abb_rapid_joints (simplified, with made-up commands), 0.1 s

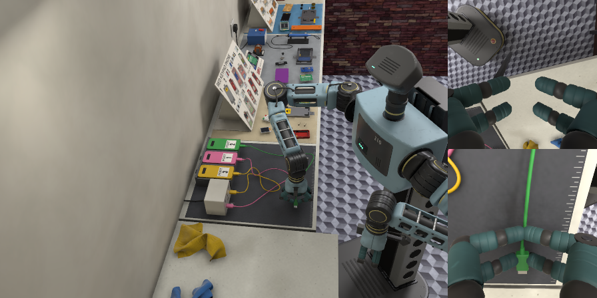R joints 89 39 -110 122 -101 75 114, 349 -106 15, -1 -3 -100, -88 47 0, 0, tips 19 -3 108, 19 7 108, -19 12 107, -19 -13 107. L joints 123 93 -105 137 -78 103 91, 313 318 200, 0 0 -100, 70 71 0, 26, tips 19 21 109, 19 -21 109, -19 -21 109, -19 21 109. Torso joints 678. Base. Camera 844 914 1321, -17 -73 -66, -94 31 -11
T_ROB_R: MoveAbsJ [89.4,38.5,-110.4,122.5,-101.4,74.7,113.8], v10, fine, tool0;
T_ROB_R: g_MoveTo 0.0;
T_ROB_R: Set_thumb [18.6,-3.5,108.0];
T_ROB_R: Set_index [18.6,6.6,108.0];
T_ROB_R: Set_middle [-18.6,12.3,106.6];
T_ROB_R: Set_ring [-18.6,-12.5,106.7];
T_ROB_L: MoveAbsJ [123.2,92.9,-105.0,137.4,-77.6,103.1,91.4], v10, fine, tool0;
T_ROB_L: g_MoveTo 25.7;
T_ROB_L: Set_thumb [18.6,21.1,109.0];
T_ROB_L: Set_index [18.6,-20.7,109.1];
T_ROB_L: Set_middle [-18.6,-20.7,108.9];
T_ROB_L: Set_ring [-18.6,20.9,109.1];
Set_torso [677.6];
Set_base [0.0,0.0,0.0];

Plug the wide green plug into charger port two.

T_ROB_R: MoveAbsJ [94.5,40.6,-106.0,118.6,-92.7,78.7,114.9], v300, fine, tool0;
T_ROB_R: Set_thumb [18.6,12.0,92.0];
T_ROB_R: Set_index [18.6,-15.5,83.4];
T_ROB_R: Set_middle [-18.6,-8.8,85.8];
T_ROB_R: Set_ring [-18.6,8.8,85.9];
T_ROB_L: MoveAbsJ [123.3,92.8,-104.9,137.3,-77.6,103.1,91.5], v10, fine, tool0;
T_ROB_L: g_MoveTo 25.4;
T_ROB_L: Set_thumb [18.6,20.8,108.9];
T_ROB_L: Set_index [18.6,-20.2,108.9];
T_ROB_L: Set_middle [-18.6,-20.3,108.6];
T_ROB_L: Set_ring [-18.6,20.5,109.1];
Set_base [-0.2,0.1,0.0];
